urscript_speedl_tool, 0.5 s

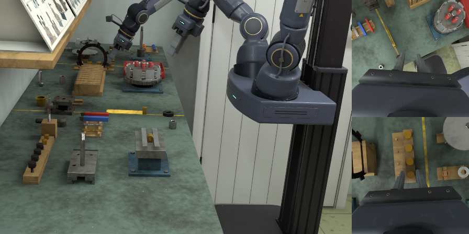R -244 471 2019, -50 87 -5, -9 0 100, 30. L 16 313 1533, -38 91 18, 42 -1 91, 30. Base. Camera 507, 2 33 94, 100 -7 0

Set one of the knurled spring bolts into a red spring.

speedl(in_tool([-0.001, -0.001, 0.006, 0.00, 0.00, 0.00]), a=5) # right
rq_move(255) # right
speedl(in_tool([0.000, 0.000, 0.000, 0.00, 0.00, 0.00]), a=5) # left
rq_move(186) # left
set_base([0.000, 0.000, 0.000])
